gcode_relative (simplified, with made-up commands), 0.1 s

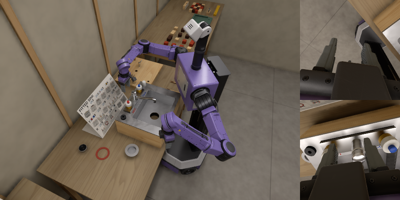R 513 -100 299, 1 0 -100, -60 -80 -1, 54. L 340 399 327, 0 0 -100, 0 -100 0, 51. Base. Camera 540 917 1323, -13 -64 -76, -98 20 0

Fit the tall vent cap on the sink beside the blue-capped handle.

T1 G91 G1 X-5.8 Y-20.1 Z-9.1 A0.0 B0.0 C-0.3 S54.4
